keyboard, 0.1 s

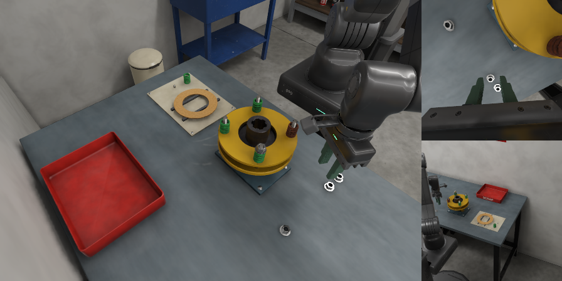R 260 490 333, 0 100 0, -18 0 98, 31. Base. Camera 581, -1 77 64, 100 1 0

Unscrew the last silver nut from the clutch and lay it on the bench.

> a18 r16 s1 e11
